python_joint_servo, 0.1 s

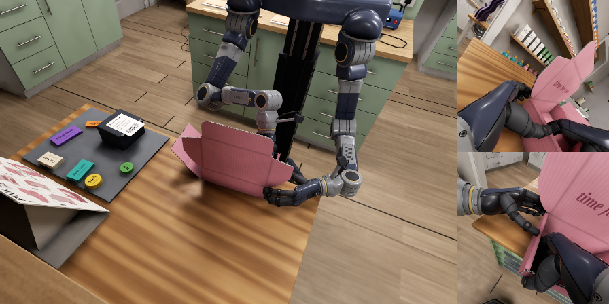R joints 3 45 -61 94 22 -89 66, 445 91 883, -17 23 -96, 98 8 -15, 50, tips 13 11 124, 19 76 125, 4 76 124, -12 73 121, -27 79 109. L joints 43 21 -33 75 97 -68 -4, 532 124 931, -6 -99 -12, -99 7 -8, 78, tips 26 -3 125, 21 -97 126, 4 -96 125, -12 -97 122, -27 -96 107. Torso joints 566. Base. Camera 1065 196 1609, -62 -27 -73, -44 90 4
right.servo_j([0.048, 0.777, -1.064, 1.640, 0.380, -1.553, 1.144])
right.gripper.move(0.050)
right.move_thumb(0.013, 0.011, 0.124)
right.move_index(0.019, 0.076, 0.125)
right.move_middle(0.004, 0.076, 0.124)
right.move_ring(-0.012, 0.073, 0.121)
right.move_little(-0.027, 0.079, 0.109)
left.servo_j([0.753, 0.365, -0.570, 1.306, 1.691, -1.194, -0.069])
left.gripper.move(0.078)
left.move_thumb(0.026, -0.003, 0.125)
left.move_index(0.021, -0.097, 0.126)
left.move_middle(0.004, -0.096, 0.125)
left.move_ring(-0.012, -0.097, 0.122)
left.move_little(-0.027, -0.096, 0.107)
torso.move(0.566)
base.move(0.000, 0.000, 0.000)

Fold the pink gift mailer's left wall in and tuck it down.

right.servo_j([0.043, 0.777, -1.063, 1.624, 0.389, -1.544, 1.139])
right.gripper.move(0.052)
right.move_thumb(0.015, 0.014, 0.124)
right.move_index(0.021, 0.082, 0.125)
right.move_middle(0.004, 0.079, 0.125)
right.move_ring(-0.012, 0.076, 0.122)
left.servo_j([0.747, 0.351, -0.573, 1.316, 1.682, -1.178, -0.075])
left.gripper.move(0.091)
left.move_thumb(0.010, 0.010, 0.123)
left.move_little(-0.027, -0.098, 0.106)
torso.move(0.565)
